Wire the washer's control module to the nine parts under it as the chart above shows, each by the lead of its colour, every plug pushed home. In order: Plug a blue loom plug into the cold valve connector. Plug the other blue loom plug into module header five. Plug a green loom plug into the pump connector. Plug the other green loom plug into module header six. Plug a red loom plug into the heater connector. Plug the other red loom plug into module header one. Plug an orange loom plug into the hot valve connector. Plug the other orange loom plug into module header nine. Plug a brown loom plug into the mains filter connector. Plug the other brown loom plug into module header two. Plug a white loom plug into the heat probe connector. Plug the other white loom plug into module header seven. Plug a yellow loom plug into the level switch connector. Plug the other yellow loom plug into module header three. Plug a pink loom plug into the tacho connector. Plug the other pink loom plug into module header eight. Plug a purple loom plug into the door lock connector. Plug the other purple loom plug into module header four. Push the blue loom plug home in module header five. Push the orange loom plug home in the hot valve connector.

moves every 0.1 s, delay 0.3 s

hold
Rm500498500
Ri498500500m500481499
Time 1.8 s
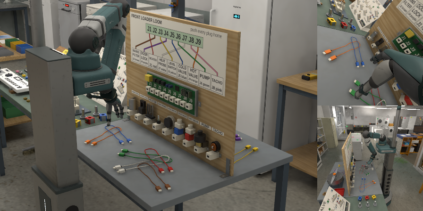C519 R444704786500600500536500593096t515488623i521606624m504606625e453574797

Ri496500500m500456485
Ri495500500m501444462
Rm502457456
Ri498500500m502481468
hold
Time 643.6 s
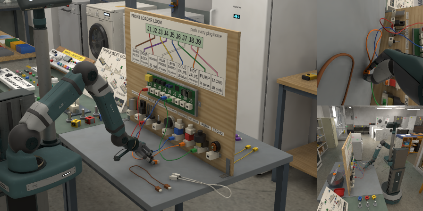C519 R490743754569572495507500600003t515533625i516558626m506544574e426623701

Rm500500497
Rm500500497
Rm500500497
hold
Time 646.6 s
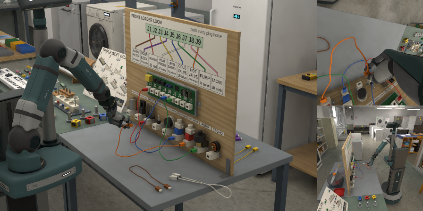C519 R462705771582553522445563555000t506540622i523554626m507545563e399599690

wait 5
R499510494497497498500
R498522487494493497500
R497530482492491496500
R497535480491489496500
R497536480491489496500
R497537483491489496500
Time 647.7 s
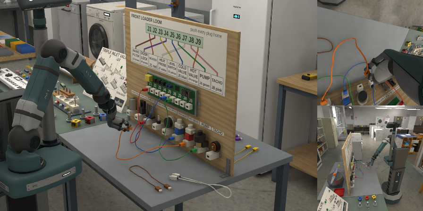C519 R462708769582552523444565552000t506540622i523554626m507545563e400600691

R499538493494491498500
R501538504496494499500
R502533512
R502525514500498500500
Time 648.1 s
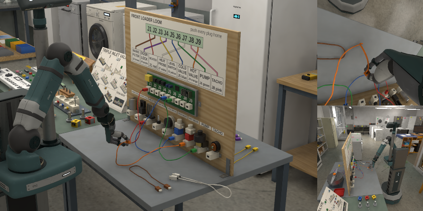C519 R460725761581550530442575531000t506540622i523553626m507545563e404604696

R502517511
R501510507
R501504504
hold
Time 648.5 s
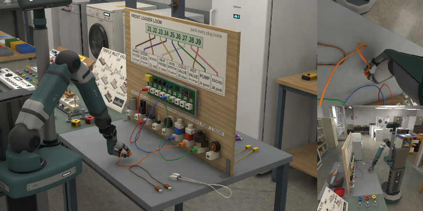C519 R461739764580551533441577525000t506540622i523553626m507545563e410613705

hold
hold
hold
hold
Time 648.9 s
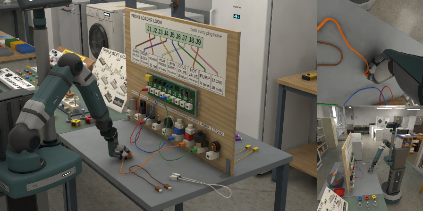C519 R462742766579551534441577525000t506540622i523553626m507545563e411616707

R499499500t510511497i496484493m500500501
Rt510500500i495494496m500499505
R500498500t510488502i496509499m500498508
Rt510487502i498515500m500500506
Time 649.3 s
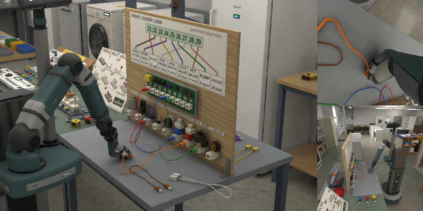C519 R462742766579551534441577525000t506540622i523554626m507545563e411616707

R500498499t506489501i497516500m500500506
R500498499t502493500m500500505
R500499500t500498500i498508500m500500502
R500499500i499506500m500500501
